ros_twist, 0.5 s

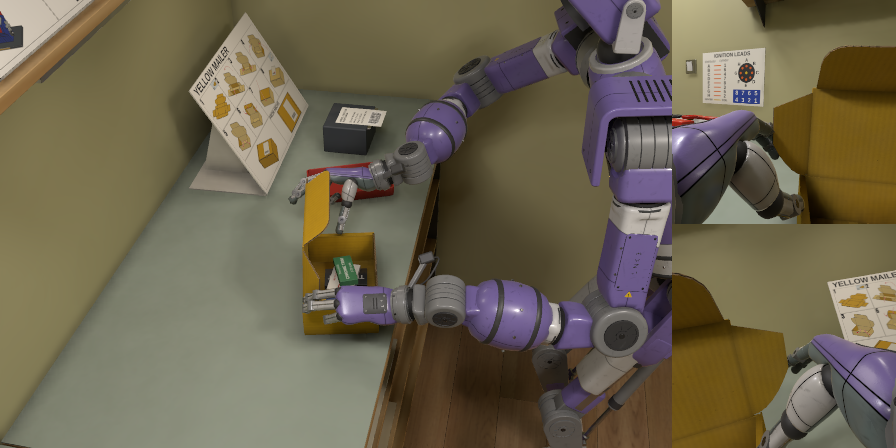R 604 -23 920, 54 56 -63, 84 -45 32, 96, tips 17 -11 123, 23 106 124, 7 106 126, -10 40 65. L 559 243 915, 63 -44 -64, -77 -44 -46, 57, tips 16 -15 124, 24 -88 125, 6 -87 126, -10 -40 66. Base. Camera 419 1296 1921, 9 -79 -61, -100 -8 -4

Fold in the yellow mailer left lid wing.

right_twist: {linear: {x: 0.003, y: 0.003, z: 0.018}, angular: {x: 0.05, y: 0.03, z: 0.00}}
right_gripper: {position: 0.096}
right_thumb: {thumb_x: -0.002, thumb_y: -0.001, thumb_z: -0.001}
right_index: {index_x: 0.000, index_y: 0.000, index_z: 0.000}
right_middle: {middle_x: 0.000, middle_y: 0.000, middle_z: 0.000}
right_ring: {ring_x: 0.000, ring_y: 0.000, ring_z: 0.000}
left_twist: {linear: {x: 0.001, y: 0.003, z: 0.004}, angular: {x: -0.01, y: -0.01, z: 0.01}}
left_gripper: {position: 0.078}
left_thumb: {thumb_x: -0.001, thumb_y: 0.010, thumb_z: -0.001}
left_index: {index_x: 0.000, index_y: 0.000, index_z: 0.001}
left_middle: {middle_x: 0.000, middle_y: 0.000, middle_z: 0.000}
left_ring: {ring_x: 0.000, ring_y: 0.000, ring_z: 0.000}
cmd_vel: {linear: {x: 0.000, y: 0.000}, angular: {z: 0.000}}
